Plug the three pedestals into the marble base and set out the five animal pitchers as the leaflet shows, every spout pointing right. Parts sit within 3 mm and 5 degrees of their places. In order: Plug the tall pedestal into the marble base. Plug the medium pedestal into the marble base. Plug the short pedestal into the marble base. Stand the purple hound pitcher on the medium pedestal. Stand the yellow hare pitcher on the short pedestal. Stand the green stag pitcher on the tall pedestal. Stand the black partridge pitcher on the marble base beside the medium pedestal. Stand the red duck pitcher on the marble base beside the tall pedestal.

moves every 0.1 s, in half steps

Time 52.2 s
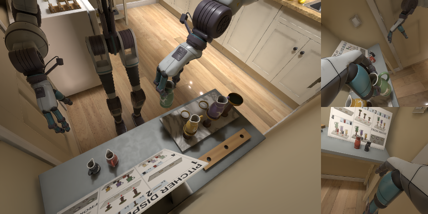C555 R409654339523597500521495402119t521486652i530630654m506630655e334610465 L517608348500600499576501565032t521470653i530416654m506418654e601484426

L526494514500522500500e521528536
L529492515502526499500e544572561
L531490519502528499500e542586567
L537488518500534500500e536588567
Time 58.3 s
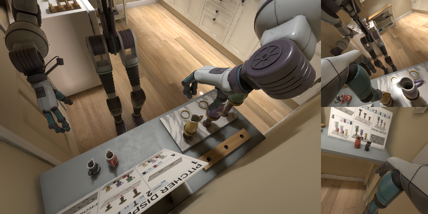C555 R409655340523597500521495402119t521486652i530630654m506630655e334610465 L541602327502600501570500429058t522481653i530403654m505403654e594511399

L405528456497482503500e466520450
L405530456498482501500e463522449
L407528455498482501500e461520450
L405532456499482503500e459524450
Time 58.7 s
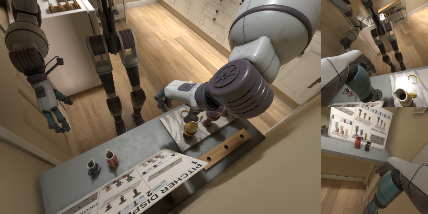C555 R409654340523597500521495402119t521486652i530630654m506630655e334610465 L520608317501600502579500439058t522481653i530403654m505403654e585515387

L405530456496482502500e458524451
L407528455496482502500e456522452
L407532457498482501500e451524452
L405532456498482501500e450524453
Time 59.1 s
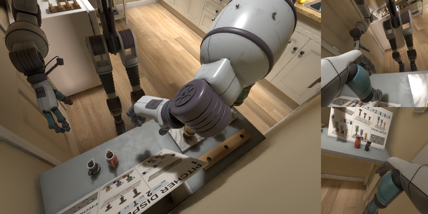C555 R409654340523597500521495402119t521486652i530630654m506630655e334610465 L500614308501600502587500450058t522481653i530403654m505403654e575519376

L404528454496482502500e446522455
L405530456496482502500e445524457
L407528455496482502500e447540461
L406532458498482501500e446554465
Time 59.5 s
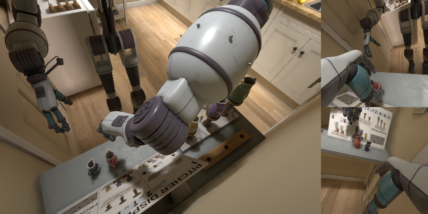C555 R409654339523597500521495402119t521486652i530630654m506630655e334610465 L479620298501600501593500462058t522481653i530403654m505403654e562525367

L406534458498482501500e441546463
L407530455496482502500e435530464
L410536458496484502500e432528468
L419542463496486502500e434530471
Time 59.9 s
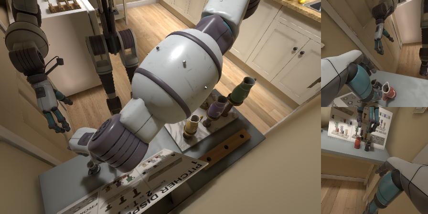C555 R409654339523597500521495402119t521486652i530630654m506630655e334610465 L459627289500600501597500474058t522481653i530403654m505403654e548533359

L444544473497490499500
L469538486497494499500
L489522494
L497508499
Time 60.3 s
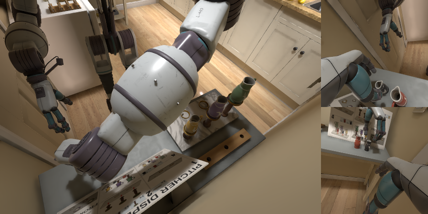C555 R409654340523597500521495402119t521486652i530630654m506630655e334610465 L450634285500600501598500479058t522481653i530403654m505403654e540539356

hold
hold
hold
hold
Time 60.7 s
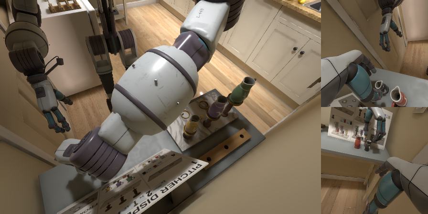C555 R409654340523597500521495402119t521486652i530630654m506630655e334610465 L450634285500600500598500479058t522481653i530403654m505403654e540539356

L500522496500498500500t500495500i500503500m500503500
L501540493t500491500i500507500m500506501
L500548496t500489500i500510500m500509501e488530499
L501538497t500489500i500511500m500510500e491520500
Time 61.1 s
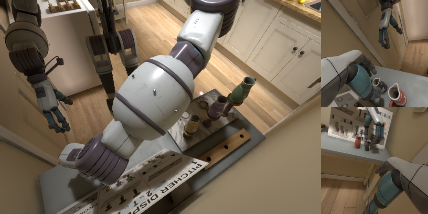C555 R409654340523597500521495402119t521486652i530630654m506630655e334610465 L450641284500600501598500480043t522473653i530410655m505409655e538544356

L500524500t500490500i500510500m500511500e496512502
Lt500490500i500510500m500511500e499504503
Lt499495500i500505500m500505500
Lt499497500i500505500m500505500
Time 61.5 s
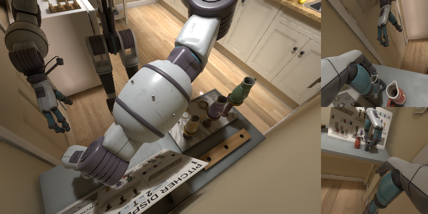C555 R409654340523597500521495402119t521486652i530630654m506630655e334610465 L450644284500600500598500480021t522462654i530421655m505422655e537545356

Lt500498499i500502499m500501499
Lt501494498i500504499m500502499
Lt502489497i500506498m501502499
Li500507498
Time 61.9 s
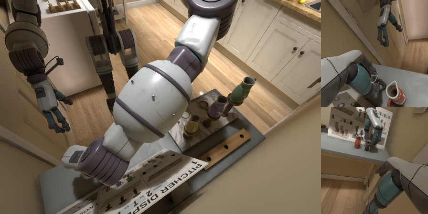C555 R409654340523597500521495402119t521486652i530630654m506630655e334610465 L450644284500600500598500480017t521461653i530422655m506424654e537545356

Lt501490497i500509497m500503499
hold
Lt502490498
Le506522508
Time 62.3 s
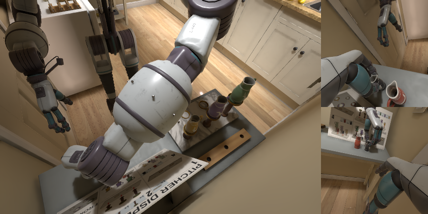C555 R409654340523597500521495402119t521486652i530630654m506630655e334610465 L450644284500600500598500480015t520460653i530423654m506426653e537545356

Le509546515
Le511556519
L500498500e507556521
Le501558522
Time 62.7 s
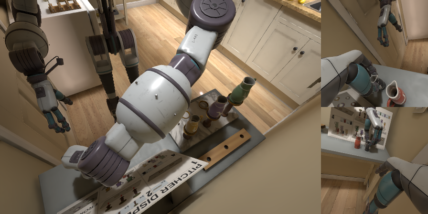C555 R409654340523597500521495402119t521486652i530630654m506630655e334610465 L450644284500600500598500480015t521460653i530423654m506426653e539557360

Le498558521
Le495558522
L498502501t504490497i499509498e490560522
Le486556522
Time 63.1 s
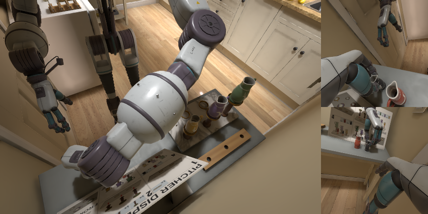C555 R409654340523597500521495402119t521486652i530630654m506630655e334610465 L450644284500600500598500480015t521460653i530422654m506426653e538569364

L498502501e481558522
Le477554522
L498484501e487532515
L500458500
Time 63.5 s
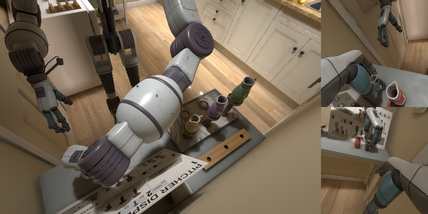C555 R409654340523597500521495402119t521486652i530630654m506630655e334610465 L450643284500600500598500480015t522460653i530422655m506426653e534580368

L505432506500496500500
L510410513500490500500
L524408528500480500500
L536414545500470500500e591482539
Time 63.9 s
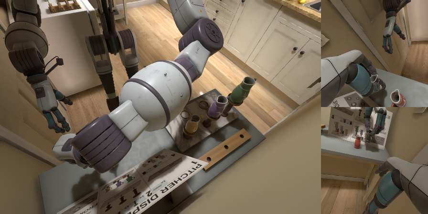C555 R409654339523597500521495402119t521486652i530630654m506630655e334610465 L453625287500600499599500489015t522460653i530422655m506426653e544576370

L550440561501458502500e600504564
L559464570501450502500e599524584
L563490574501448502500
L565502574501448502500
